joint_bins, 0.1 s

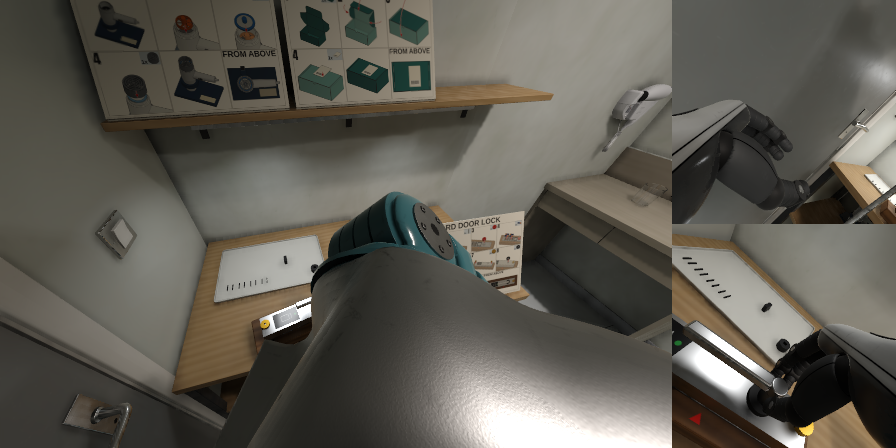R joints -48 3 34 126 10 -47 37, 156 -466 935, 11 4 -99, 61 -79 4, 18, tips 14 29 124, 24 62 126, 7 61 125. L joints -40 -5 43 86 115 -83 -42, 117 267 950, 34 -92 -18, -94 -35 -1, 38, tips 15 -20 124, 21 -74 125, 4 -74 125. Torso joints 491. Base. Head -76 40. Camera 43 -83 1557, 19 -74 -65, -97 -25 0

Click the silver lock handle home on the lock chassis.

126 134 134 134 135 120 129 60 128 126 128 128 131 128 128 131 128 128 128 128 128 128 128 128 103 128 128 128 128 128 128 128 128 128 128 128 128 128 128 128
